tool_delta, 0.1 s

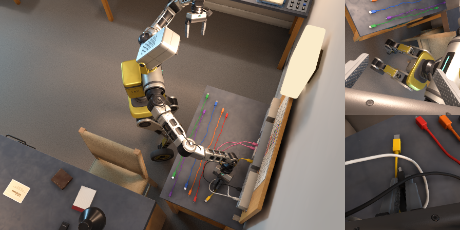R 122 1802 372, -43 69 -59, -81 0 59, 11. L 24 1358 1158, -12 82 -56, -77 -43 -47, 110. Base. Camera 1823, -7 90 43, 100 8 0

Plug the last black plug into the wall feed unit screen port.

R495501489500495500489 L500500500 B500500500
